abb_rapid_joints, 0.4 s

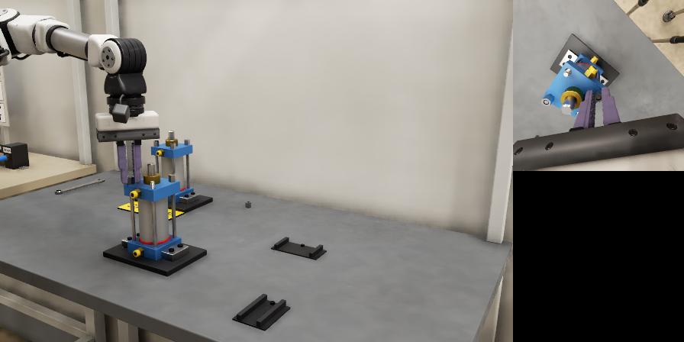R joints -40 111 80 135 68 81 -148, 516 -175 169, 0 0 -100, -79 61 0, 12. Torso joints 675. Base. Camera -179 -897 430, 82 52 -25, 53 -85 0
MoveAbsJ [-39.5,111.4,80.4,135.0,68.0,81.4,-148.2], vmax, fine, tool0;
g_MoveTo 12.2;
Set_torso [675.0];
Set_base [0.0,0.0,0.0];

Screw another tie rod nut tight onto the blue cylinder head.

MoveAbsJ [-38.0,104.3,77.8,135.0,71.2,88.3,-103.0], vmax, fine, tool0;
g_MoveTo 0.3;
Set_base [0.0,-0.1,0.0];
